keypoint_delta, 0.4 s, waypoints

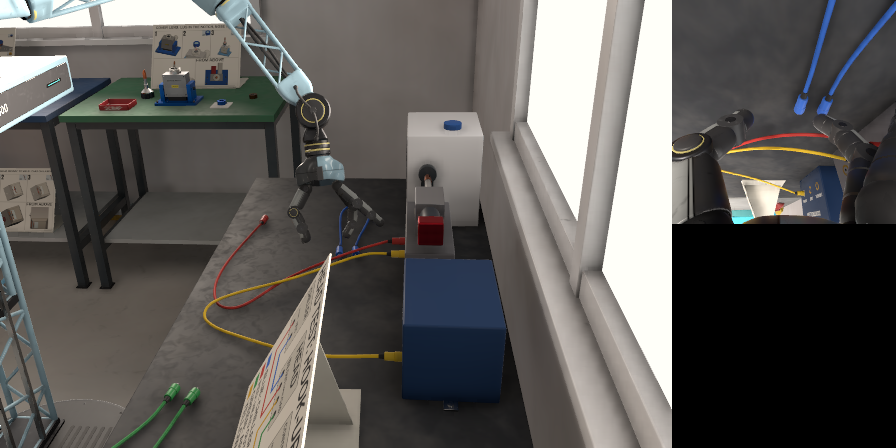R -47 691 1396, 7 93 -36, 100 -6 6, 73, tips 0 -50 176, 30 125 157, 0 47 178, -30 125 157. Camera 749, -2 43 90, 100 4 0

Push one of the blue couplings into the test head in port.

R501510497507502503498502507t500500500i500500500m500500500r500500500
